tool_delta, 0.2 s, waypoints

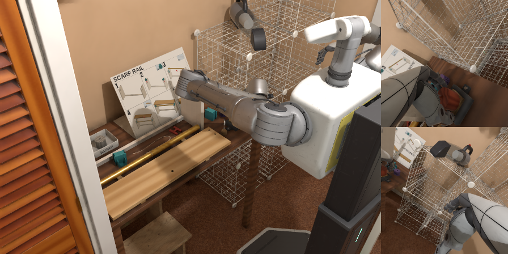R 636 867 1504, 0 100 0, -63 0 77, 104, tips 9 -10 133, 25 112 135, 7 113 135, -11 113 131. L 200 1050 1379, -19 98 -9, 42 0 -91, 61, tips 12 -12 134, 25 -90 136, 7 -90 135, -12 -89 132. Base. Camera 1107, -1 63 78, 100 1 0

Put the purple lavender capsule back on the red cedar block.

R500500500500500500500 L497500485500500499501t500501500i500499500m500500500r500499500 B500499500
